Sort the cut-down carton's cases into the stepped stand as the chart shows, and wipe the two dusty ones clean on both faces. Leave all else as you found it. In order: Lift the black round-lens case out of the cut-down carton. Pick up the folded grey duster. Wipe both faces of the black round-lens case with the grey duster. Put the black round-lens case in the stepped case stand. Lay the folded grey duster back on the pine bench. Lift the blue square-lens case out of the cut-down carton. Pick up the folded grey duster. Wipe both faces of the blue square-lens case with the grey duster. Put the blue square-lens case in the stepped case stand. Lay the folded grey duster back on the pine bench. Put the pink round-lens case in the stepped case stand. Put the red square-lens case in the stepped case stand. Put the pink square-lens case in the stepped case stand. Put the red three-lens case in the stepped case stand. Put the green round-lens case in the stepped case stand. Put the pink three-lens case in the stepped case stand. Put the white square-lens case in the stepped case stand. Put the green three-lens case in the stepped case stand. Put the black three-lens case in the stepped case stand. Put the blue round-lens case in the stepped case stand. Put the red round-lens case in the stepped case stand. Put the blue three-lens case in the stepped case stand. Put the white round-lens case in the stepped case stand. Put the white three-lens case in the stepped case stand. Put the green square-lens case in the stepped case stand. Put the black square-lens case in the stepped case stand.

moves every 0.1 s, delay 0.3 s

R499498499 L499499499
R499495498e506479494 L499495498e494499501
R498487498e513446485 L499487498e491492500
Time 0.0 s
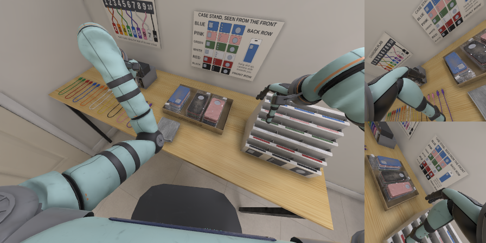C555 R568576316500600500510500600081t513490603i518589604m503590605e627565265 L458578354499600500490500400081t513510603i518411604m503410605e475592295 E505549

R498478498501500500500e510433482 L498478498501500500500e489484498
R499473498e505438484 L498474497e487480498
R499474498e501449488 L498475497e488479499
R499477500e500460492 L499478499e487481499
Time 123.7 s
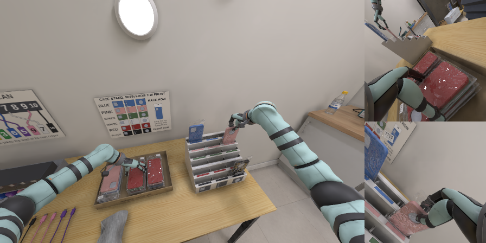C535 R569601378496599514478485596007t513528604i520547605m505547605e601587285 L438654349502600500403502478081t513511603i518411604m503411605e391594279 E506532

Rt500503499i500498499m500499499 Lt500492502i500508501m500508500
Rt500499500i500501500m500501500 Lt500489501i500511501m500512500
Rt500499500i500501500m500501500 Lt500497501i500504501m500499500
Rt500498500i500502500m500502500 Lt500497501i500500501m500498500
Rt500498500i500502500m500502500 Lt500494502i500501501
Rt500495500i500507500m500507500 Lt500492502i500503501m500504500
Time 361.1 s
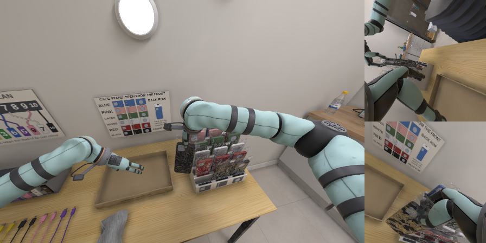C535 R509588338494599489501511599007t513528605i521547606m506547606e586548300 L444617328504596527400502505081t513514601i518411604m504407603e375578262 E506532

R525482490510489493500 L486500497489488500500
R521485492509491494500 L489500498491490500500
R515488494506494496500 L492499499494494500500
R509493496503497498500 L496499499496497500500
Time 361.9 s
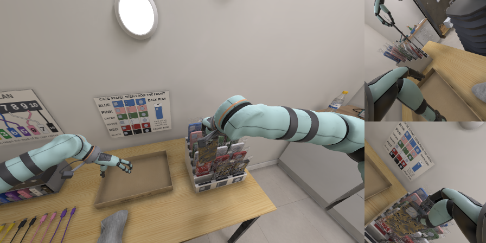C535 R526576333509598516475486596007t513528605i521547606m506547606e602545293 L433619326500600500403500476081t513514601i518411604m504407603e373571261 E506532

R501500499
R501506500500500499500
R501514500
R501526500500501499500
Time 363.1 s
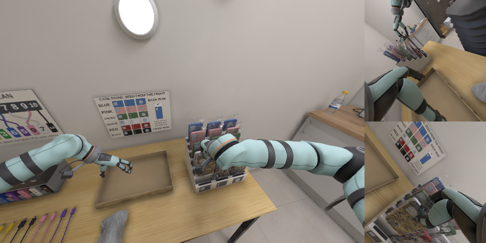C535 R527604332511598516476487596006t513527605i520547605m506546606e602564292 L433619326500600500403500476081t513514601i518410604m504407603e373571261 E506532

R499504504500505500500
R500503503500501500500
R499503501501498500500
R496502499501498500500
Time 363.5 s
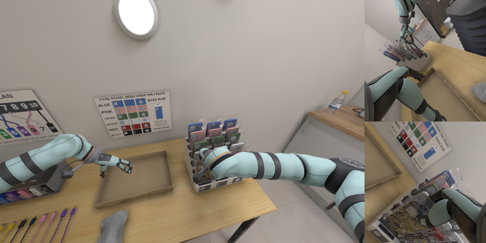C535 R526615334512598515480487597006t513527605i520547605m506546606e600572292 L433619326500600500403500476081t513514601i518410604m504407603e373571261 E506532

R494501497500498500500
R496500497500498500500
R500502499500498502500 L500498499500499500500
R507508500499498504500
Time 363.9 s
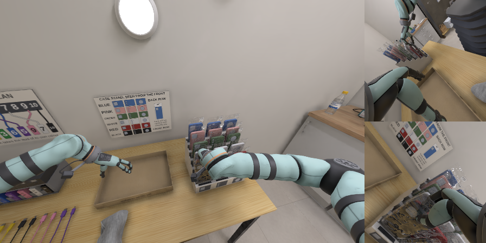C535 R525616335512598516478487597007t513527605i520547605m506546606e598573293 L433619326500600500403500476081t513514601i518410604m504407603e373571261 E506532

R514513500499499506500
R516517500499499508500
R515518500499499508500
R509516500499500505500
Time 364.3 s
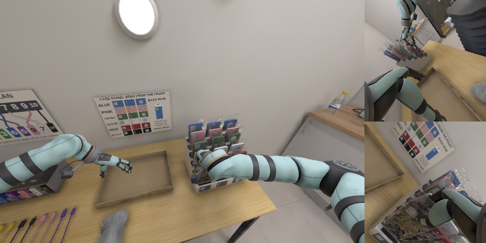C535 R526619335508599515476487596007t513528605i520547605m506546606e603576289 L433619326500600500403500475081t513514601i518409604m504407603e373571260 E506532

R504511499t500513496i499495498
R501504499 Li500498499
hold
hold
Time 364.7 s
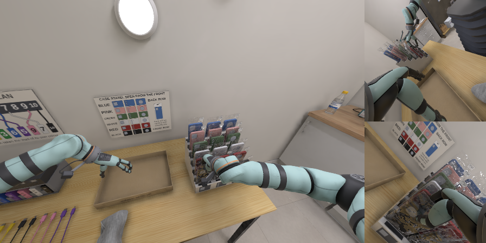C535 R530627336499599513477487596007t513528605i520547605m506546606e607580284 L432619326500600500403500476081t513514601i518409604m504407603e372571261 E506532

hold
Rt500508498i499497499m499496498
Rt500501500i500499500m500499500
Rt500499500i500501500m500501500
Rt500499500i500502500m500501500
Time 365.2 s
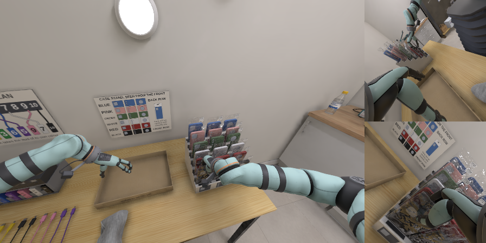C535 R530628336499599513477487596007t513527605i520547605m506547606e607580284 L433619326500600500403500476081t513514601i518410604m504407603e373571261 E506532

Rt500498500i500502500m500502500
Rt500498500i500503500m500503500
Rt500494499i500507500m500510499
Rt500489499i500513500m500514498
Rt500485499i500516500m500522498
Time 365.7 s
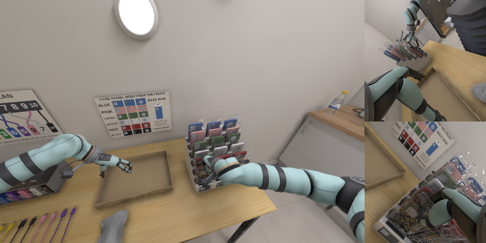C535 R530628336499599513477487596012t512525605i520549605m506549606e607580284 L433619326500600500403500476081t513514601i518410604m504407603e373571261 E506532

Rt500490500i500513500m499523499
Rm499526499
Rm499525499
R500497507499500500500m499525499 L500500502
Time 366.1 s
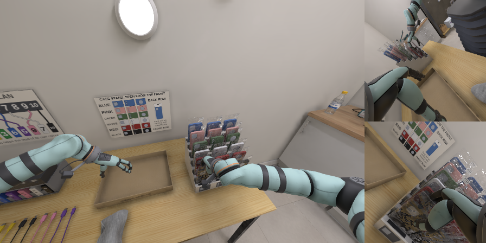C535 R530628335499599514477487596034t512513604i520564605m506555603e607581285 L433619327500600500403500476081t513514601i518409604m504407603e372571262 E506532

Rm499524498
Rm499523498
Rm500523497
hold
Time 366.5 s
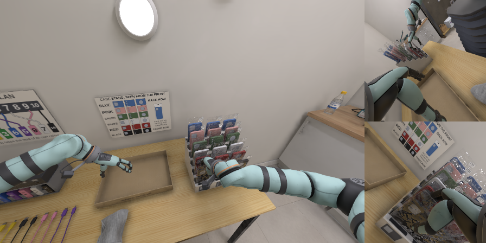C534 R530628335498599514477486596044t512510604i520568605m505565604e608581285 L433618327500600501403500476081t513514601i518409604m504407603e372571263 E506532

Rm500521497
Rm500521497
R499496511
R499494511
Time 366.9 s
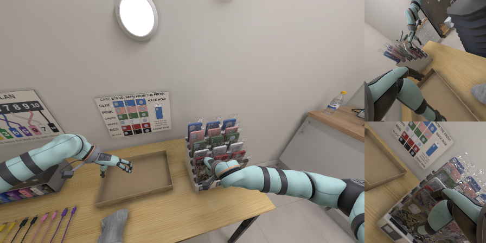C534 R530628335498599515477485596046t512510604i520569605m505569605e608581285 L433618327500600501403500476081t513514601i518409603m504407603e372571263 E506532

R499493511m501519497
R499489511
R498482510
R498471509
